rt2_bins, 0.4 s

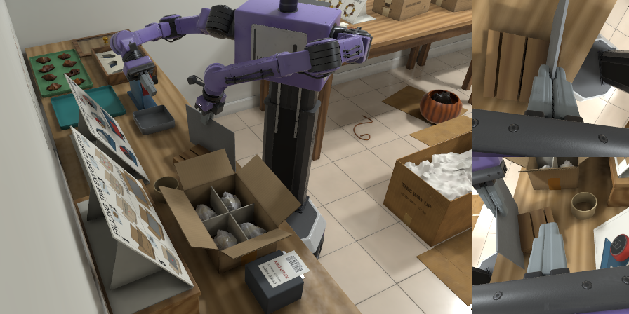R 401 -346 266, 38 75 -54, 89 -45 0, 0. L 354 -168 171, -16 -30 -94, -94 35 4, 6. Base. Camera 1455 454 1013, -71 -33 -62, -42 91 0

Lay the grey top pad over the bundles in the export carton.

0 128 128 128 128 128 128 255 130 128 174 128 128 128 245 128 128 128
